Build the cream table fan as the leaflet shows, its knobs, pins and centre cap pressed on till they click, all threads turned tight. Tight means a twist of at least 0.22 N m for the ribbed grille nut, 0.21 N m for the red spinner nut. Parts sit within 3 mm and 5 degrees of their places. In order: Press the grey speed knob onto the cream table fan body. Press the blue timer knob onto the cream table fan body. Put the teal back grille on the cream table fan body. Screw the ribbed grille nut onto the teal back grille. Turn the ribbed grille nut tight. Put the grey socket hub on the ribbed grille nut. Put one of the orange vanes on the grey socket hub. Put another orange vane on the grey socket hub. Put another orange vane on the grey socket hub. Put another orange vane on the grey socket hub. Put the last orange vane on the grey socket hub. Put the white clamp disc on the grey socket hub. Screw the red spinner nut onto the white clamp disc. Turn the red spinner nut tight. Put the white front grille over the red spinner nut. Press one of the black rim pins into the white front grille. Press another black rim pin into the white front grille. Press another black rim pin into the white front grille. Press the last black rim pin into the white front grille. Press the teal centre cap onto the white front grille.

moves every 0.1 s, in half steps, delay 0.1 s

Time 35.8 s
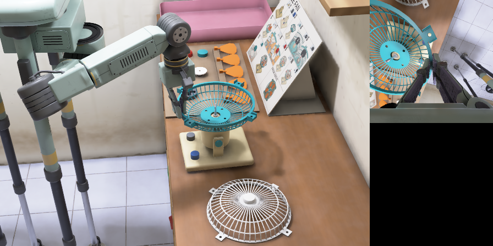C537 R492726569503600502408503461005e410688532

R500514500
R500512500
R500512500
R500512500
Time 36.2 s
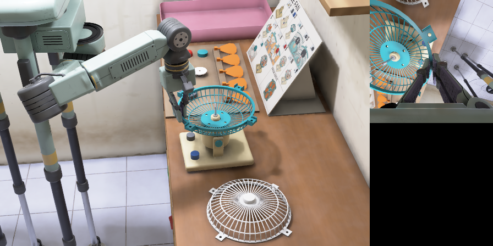C537 R492728569503600501408503461005e410690531

hold
hold
hold
R500500500500500500514
hold
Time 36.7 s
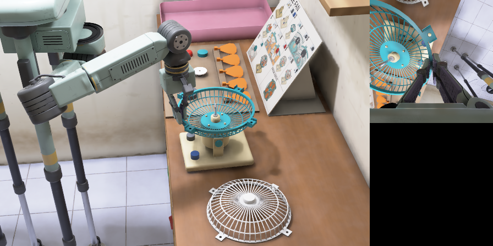C537 R492729569503600501408503461005e410690531

hold
hold
hold
hold
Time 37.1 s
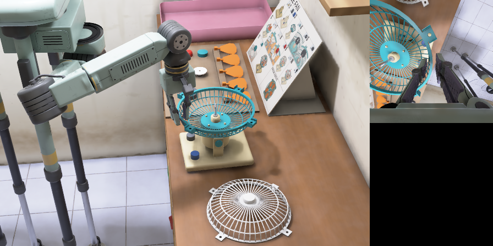C537 R492729569503600502408503461020e410690531

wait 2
R500480516500492500538
R498460536500480502500
R496448564500462502500
R494448590500444500500
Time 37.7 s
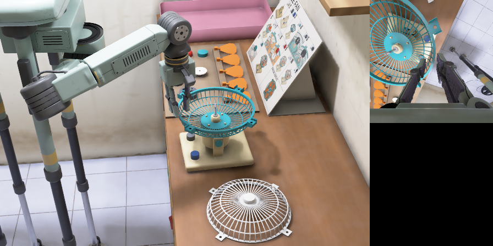C537 R491722577502600502415503447032e415686532

R494466608500434500500
R492488618500428502500e596492508
R492508624500424502500e608498514
R492522624500424500500e614502522
